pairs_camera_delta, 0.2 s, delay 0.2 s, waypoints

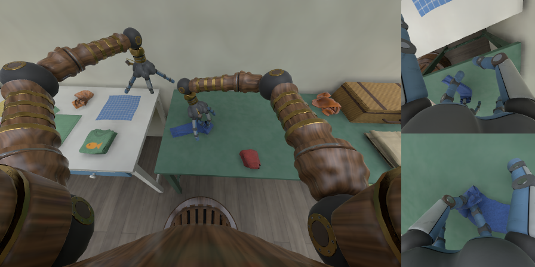R 36 -53 865, 42 68 60, -77 -8 63, 2, tips 0 -10 180, 116 0 177, 0 12 181, -116 0 177. L -318 -290 862, 0 55 83, -34 -78 52, 36, tips 0 28 179, 146 0 157, 0 -28 179, -146 0 157. Base. Head 0 56. Camera 1547, 0 -55 -83

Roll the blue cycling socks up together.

R: position x=-14 y=+4 z=+21 rotation rx=-2.8 ry=+5.0 rz=-3.6 grip=-2 thumb thumb_x=+0 thumb_y=+11 thumb_z=-6 index index_x=+0 index_y=+0 index_z=+0 middle middle_x=+0 middle_y=-17 middle_z=-10 ring ring_x=+0 ring_y=+0 ring_z=+0 | L: position x=+1 y=+0 z=-1 rotation rx=+0.0 ry=-0.4 rz=-0.1 grip=+1 thumb thumb_x=+0 thumb_y=+0 thumb_z=+0 index index_x=-1 index_y=+0 index_z=+0 middle middle_x=+0 middle_y=+0 middle_z=+0 ring ring_x=+0 ring_y=+0 ring_z=+0 | base forward=+0 left=+0 turn_left=+0.0
